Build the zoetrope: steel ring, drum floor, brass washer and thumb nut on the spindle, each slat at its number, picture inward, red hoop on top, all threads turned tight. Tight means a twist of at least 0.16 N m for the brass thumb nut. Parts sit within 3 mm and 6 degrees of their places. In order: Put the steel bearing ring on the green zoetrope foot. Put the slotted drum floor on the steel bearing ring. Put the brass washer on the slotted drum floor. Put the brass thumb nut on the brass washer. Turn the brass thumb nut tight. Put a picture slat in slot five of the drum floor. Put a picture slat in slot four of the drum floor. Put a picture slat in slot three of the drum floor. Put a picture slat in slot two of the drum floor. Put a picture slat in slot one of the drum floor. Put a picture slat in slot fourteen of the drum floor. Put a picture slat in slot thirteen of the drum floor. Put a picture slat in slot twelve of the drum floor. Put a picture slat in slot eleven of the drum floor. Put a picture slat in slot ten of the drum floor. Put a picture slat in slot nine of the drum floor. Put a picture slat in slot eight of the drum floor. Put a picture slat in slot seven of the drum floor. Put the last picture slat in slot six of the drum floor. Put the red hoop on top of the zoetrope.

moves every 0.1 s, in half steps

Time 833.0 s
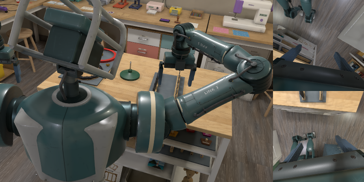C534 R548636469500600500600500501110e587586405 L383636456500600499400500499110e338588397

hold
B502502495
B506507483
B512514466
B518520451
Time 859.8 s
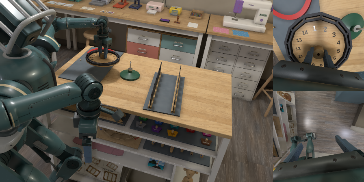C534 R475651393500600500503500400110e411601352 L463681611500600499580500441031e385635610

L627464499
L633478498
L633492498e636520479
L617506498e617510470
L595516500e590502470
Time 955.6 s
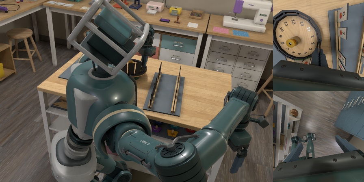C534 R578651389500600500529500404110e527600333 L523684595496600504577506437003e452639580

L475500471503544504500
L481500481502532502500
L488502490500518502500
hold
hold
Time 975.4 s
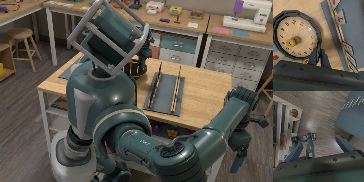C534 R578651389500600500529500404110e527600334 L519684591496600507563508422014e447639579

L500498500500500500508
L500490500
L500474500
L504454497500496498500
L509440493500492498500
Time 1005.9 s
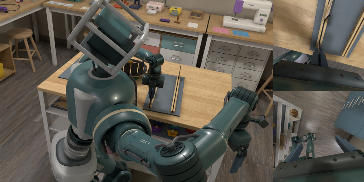C534 R578651389500600500529500404110e527600334 L533697529499600500597501477004e479644580

hold
hold
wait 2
L500484500e502488500
L500468500e504480499
L500462502e502484500
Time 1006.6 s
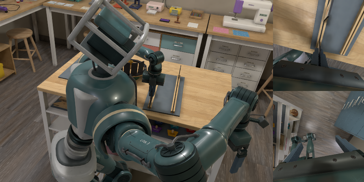C534 R578651389500600500529500404110e527600334 L533692529499600500597501477003e479642581

L500460510
L502442528500502500500
L501422548500506500500
L503416572500508500500
L504424594500510500500
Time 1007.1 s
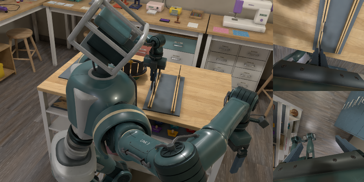C534 R578651389500600500529500404110e527600334 L534674542499600500596501472003e474638581

L505446611502512500500
L506468618502512500500
L508486628500514500500
L506498635502514498500
L506506633502512498500
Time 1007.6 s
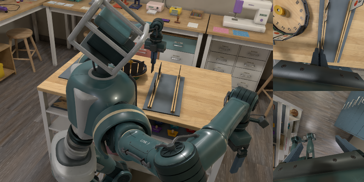C534 R578651389500600500529500404110e527600333 L535667576500600499592500461003e465637582

L505514623502510500500
L499528597
L491540572
L481542547502502500500
L474536526
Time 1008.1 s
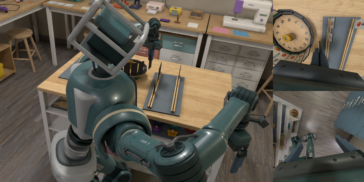C534 R578651389500600500529500404110e527600333 L532676596500600499590500457003e462639582

L478524514
L485514508
L492506503
hold
hold
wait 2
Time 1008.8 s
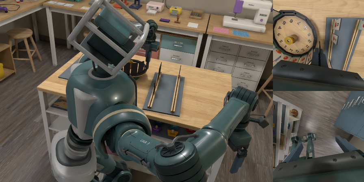C534 R578651389500600500529500404110e527600334 L529678598500600500590500457003e458639581

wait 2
L493502505502500502500
L485504508503500504500
L483510509501500504500
L485512508501500504500
L490514503
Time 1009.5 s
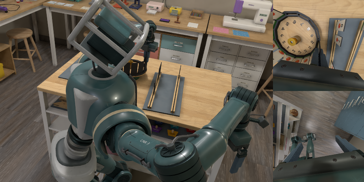C534 R578651389500600500529500404110e527600334 L526680600497600501590503457003e456639581

L496514499
L498514498
L500510500
hold
hold
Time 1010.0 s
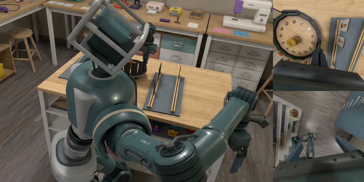C534 R578651389500600500529500404110e527600334 L526683599497600501590503457003e455640581

hold
L500504500
L500508498500502500500
L496506488500512500500
L491504479502526502500
L481502470502542502500
